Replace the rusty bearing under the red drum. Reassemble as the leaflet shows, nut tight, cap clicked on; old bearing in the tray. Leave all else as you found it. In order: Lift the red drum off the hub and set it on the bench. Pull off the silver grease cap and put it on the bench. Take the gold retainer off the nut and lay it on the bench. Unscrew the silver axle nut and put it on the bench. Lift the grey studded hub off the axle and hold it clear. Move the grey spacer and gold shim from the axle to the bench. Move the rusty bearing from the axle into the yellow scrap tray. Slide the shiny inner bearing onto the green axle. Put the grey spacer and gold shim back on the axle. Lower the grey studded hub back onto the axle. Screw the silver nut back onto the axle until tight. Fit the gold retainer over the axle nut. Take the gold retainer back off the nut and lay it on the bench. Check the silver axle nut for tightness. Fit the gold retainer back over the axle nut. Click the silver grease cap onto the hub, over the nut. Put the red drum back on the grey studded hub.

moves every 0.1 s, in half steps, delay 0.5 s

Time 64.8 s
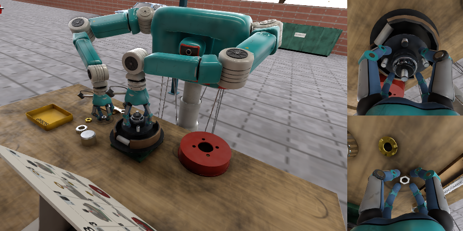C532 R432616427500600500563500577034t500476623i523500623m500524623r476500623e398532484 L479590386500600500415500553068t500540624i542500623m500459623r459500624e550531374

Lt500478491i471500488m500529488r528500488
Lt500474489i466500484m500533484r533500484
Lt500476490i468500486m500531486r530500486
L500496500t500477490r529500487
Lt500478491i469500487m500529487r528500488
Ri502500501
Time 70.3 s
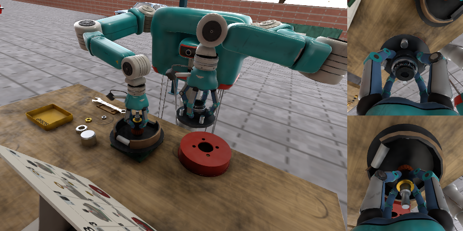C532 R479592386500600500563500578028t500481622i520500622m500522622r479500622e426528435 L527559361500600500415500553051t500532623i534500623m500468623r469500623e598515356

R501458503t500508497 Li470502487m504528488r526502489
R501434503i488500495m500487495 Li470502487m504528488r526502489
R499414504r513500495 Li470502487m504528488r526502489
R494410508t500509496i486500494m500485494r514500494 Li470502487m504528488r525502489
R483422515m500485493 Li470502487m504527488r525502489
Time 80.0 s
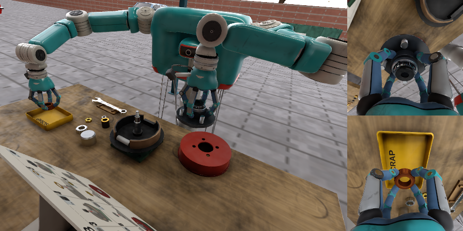C532 R378599417500600500596500527039t500474622i525500622m500526622r473500622e396524484 L527559361500600500415500553052t500532623i534500623m500467623r468500623e598515356

R501528503t500507498i491498497m499490497r511498497 Li469502487m507527488r523503491
R502514504t500502499i497499499m500496499r504499499 Lt501479491i470502487m507527488r523503491
R501502503t500499500i501500500m500501500r499500500 Li470502487m507527488r522503491
Rt500498500i502500500m500502500r498500500 Lt501479491i469502486m507527488r522503491
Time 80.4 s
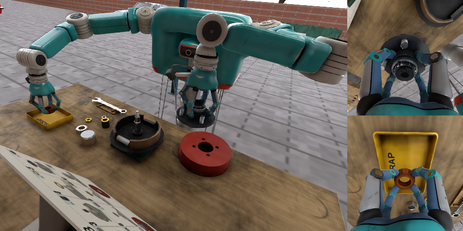C532 R377609417500600500597500524039t500474622i525500622m500526622r473500622e397529482 L527559361500600500415500553052t500532623i534500623m500467623r468500623e598515356

Rt500497500i503500500m500503500r497500500 Lt501478491i468502486m507527488r523503491
Rt500496500i504500500m500504500r496500500 Lt501478491i468502486m507527488r523503491
Rt500495500i506500500m500506500r496500500 Lt501478491i469502486m507527488r523503491
Lt501479491i470502487m507527488r523503491
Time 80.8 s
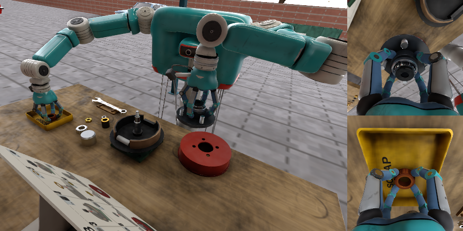C532 R377614417500600500597500524040t500473623i526500622m500526623r472500623e398531481 L527559361500600500415500553052t500532623i534500623m500467623r468500623e598515356

R501494503i504500500r498500500 Li470502487m507527488r522503491
R501478503500494500500 Lt501478491i469502486m507527488r522503491
R504456501500488500500 Lt501478491i468502486m507527488r523503491
R518430495500476500500t500499500r499500500 Lt501478491i468502486m507527488r523503491
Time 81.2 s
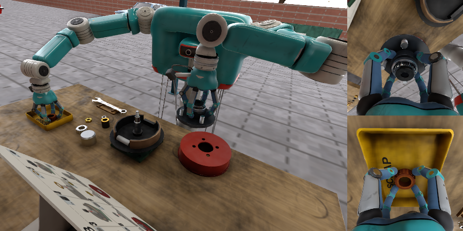C532 R377614417500600500597500524050t500468623i530500623m500531623r468500623e398531481 L527559361500600500415500553051t500532623i534500623m500467623r468500623e598515356

R534416490500468500500t500497501i503500501m500502501r497500501 Lt501479491i469502486m507527488r523503491
R556424478500464500500 Li470502487m508527488r522503491
R579444470501462498500m500502500r498500500 Lt501479491i469502487m508527488r522503491
R596466464501464498500i501500500 Lt501478491i468502486m508527488r522503491
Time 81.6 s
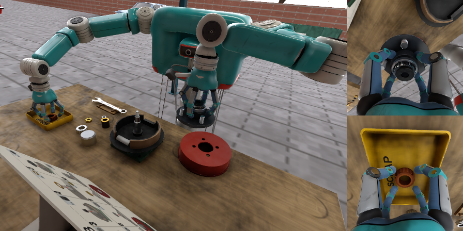C532 R378608417500600500595500530055t500466623i534500623m500534623r466500623e397529482 L527559361500600500415500553052t500532623i534500623m500467623r468500623e598515356

R601480460498466499500e508498464 Lt501478491i468502486m508527488r523503491
R603494460498468499500e512502455 Lt501478491i469502486m508527488r523503491
R599508462500468500500 Lt501478491i469502487m508527488r522503491
R581540471501474498500 Lt501479492i469502487m508527488r522503491
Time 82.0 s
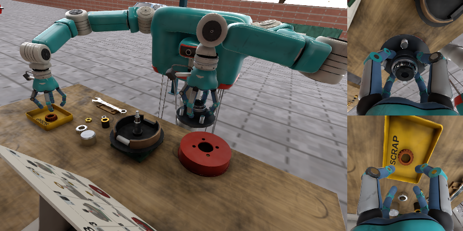C532 R389595412500600500585500552059t500464623i536500623m500536623r464500623e396522482 L527559361500600500415500553052t500532623i534500623m500467623r468500623e598515356

R557568481501482498500 Li469502486m508527488r522503491
R532568493 Lt501478491i469502486m508527488r522503491
R513548499 Lt501478491i469502486m508527488r522503491
R502524501497500501500 Lt501479492i469502487m508527489r522503492
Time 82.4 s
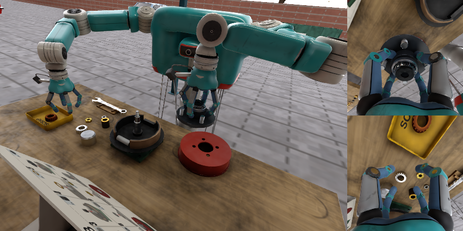C532 R410594403500600500570500572060t500463624i537500623m500536623r464500623e399523473 L527559361500600500415500553052t500532623i534500623m500467623r468500623e598515356

R501506503 Lt501479492i469502487m508527489r522503492
Lt501478491i469502486m508527488r522503491
R501496503500500500500 Lt501479491i469502486m508527488r522503491
Lt501479492i470502487m508527489r522503492
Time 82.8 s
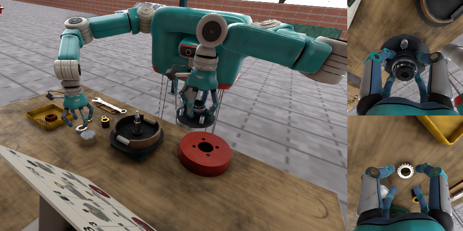C532 R418608400500600501564499577060t500463624i537500623m500537623r463500623e402531467 L527559361500600500415500553052t500532623i534500623m500467623r468500623e598515356

Li469502487m508527489r522503492
Lt501478491i469502486m508527488r522503491
Lt501478491i469502486m508527488r522503491
Lt501479492i470502487m508527488r522503492
Lt501479492i469502487m508527489r522503492
